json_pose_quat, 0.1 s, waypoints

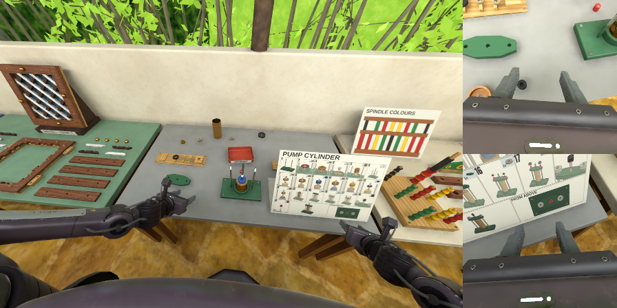R 368 -422 98, 68 -18 -71, -25 -97 0, 50. L 426 237 97, 68 -18 -71, -26 -97 0, 65. Base. Camera 132 8 710, 67 7 -74, 10 -99 0
{"right": {"position": [0.368, -0.422, 0.098], "rotation": [0.047, 0.916, -0.119, 0.380], "gripper": 0.050}, "left": {"position": [0.426, 0.237, 0.097], "rotation": [0.050, 0.916, -0.120, 0.380], "gripper": 0.065}, "base": [0.000, 0.000, 0.000]}

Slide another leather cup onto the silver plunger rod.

{"right": {"position": [0.368, -0.423, 0.097], "rotation": [0.050, 0.917, -0.116, 0.379]}, "left": {"position": [0.422, 0.286, 0.082], "rotation": [0.052, 0.915, -0.119, 0.382]}}
